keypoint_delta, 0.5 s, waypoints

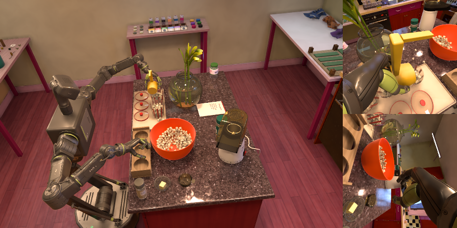R -216 1099 939, 71 70 -6, 32 -25 91, 42, tips 15 19 124, 24 75 125, 6 76 125, -10 40 66, -21 39 59. L -215 1127 1572, -9 87 -48, -100 -9 2, 67, tips 17 -6 125, 21 -88 126, 4 -89 125, -13 -90 121, -28 -85 109. Base. Camera 2267, -5 66 75, 100 7 0

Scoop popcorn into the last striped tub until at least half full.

R500500500498501495501498504t500499500i500500500r500500500l500500500 L523491375501500510471499497t500469496i500516500m500509499r501503500l500500500 B500500500
